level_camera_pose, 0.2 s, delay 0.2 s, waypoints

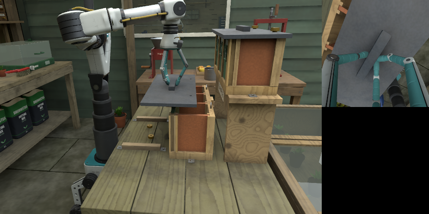R 35 257 953, -1 100 0, -99 -1 12, 15, tips 0 -25 199, 5 6 196, -5 6 196. Base. Camera 500, -1 36 93, 100 2 0
R509564488499600500401499512015t500500500i500500500m500500500 B500500500

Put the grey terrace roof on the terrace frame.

R515566487500600500401500512022t500538485i494474491m506474491
